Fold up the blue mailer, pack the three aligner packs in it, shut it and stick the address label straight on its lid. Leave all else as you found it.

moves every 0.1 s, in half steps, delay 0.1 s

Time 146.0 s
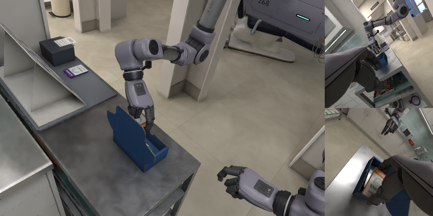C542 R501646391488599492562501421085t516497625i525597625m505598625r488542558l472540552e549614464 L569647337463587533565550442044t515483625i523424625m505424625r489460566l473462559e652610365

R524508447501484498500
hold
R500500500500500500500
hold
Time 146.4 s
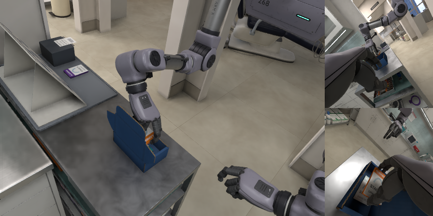C542 R505648382490599491569501428085t515497625i525597625m505598626r488542558l472540552e552612450 L569647337463587533565550442044t515483625i523424625m505424625r489460566l473462559e652610365

R500504500
R494526498
R490552497
R492564497497500500500
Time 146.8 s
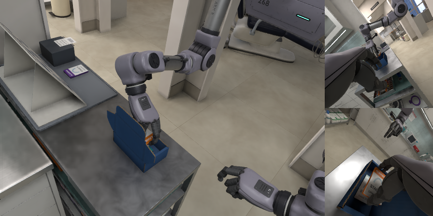C542 R504651382490599491569500427085t515497625i525597625m505598626r488542558l472540552e552612450 L569647337463587533565550442044t515483625i523424625m505424625r489460566l473462559e652610365

R497564498
R500554500t499509501
R500540500
R500520500
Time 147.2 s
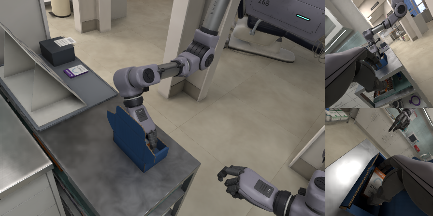C542 R503663382490599490569500427085t514497625i525597625m505598626r488542558l472540552e551612452 L569647337463587533565550442044t515483625i523424625m505424625r489460566l473462559e652610365

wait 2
Rt501505501i500497501m500498500
Rt500501500i500499500m500499500
Rt500499500i500501500m500501500
hold
Rt500499500i500501500m500501500
Ri500501500m500502500
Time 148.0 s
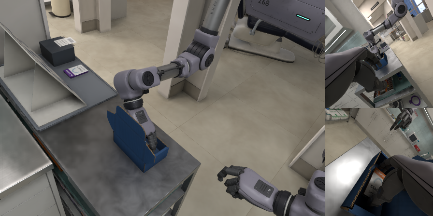C542 R503665382490599490569500427089t514495624i525599625m505599626r488542558l472540552e551612452 L569647337463587533565550442044t515483625i523424625m505424625r489460566l473462559e652610365

Rt500496500i500504500m500505500
Rt501493499i501506499m500506500r500499504l500499503
Rm500505500r500499505l500499504
Ri500503499r500498506l500499505
Rr500499504l500499504
